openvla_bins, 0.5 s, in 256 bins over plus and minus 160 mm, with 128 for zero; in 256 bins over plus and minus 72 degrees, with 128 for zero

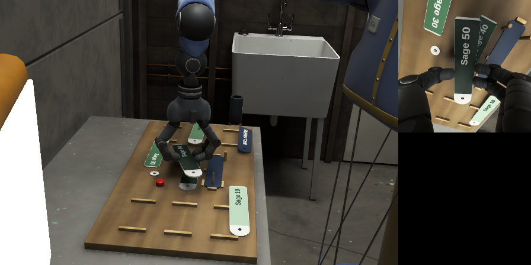R -32 72 1220, -5 92 38, 97 -5 25, 36, tips 0 -31 159, 15 28 160, -15 28 160. Base. Camera 606, 4 -92 -38

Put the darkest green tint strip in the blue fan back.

140 116 168 127 157 140 35 128 128 128 128 128 128 128 128 128 128 128 128
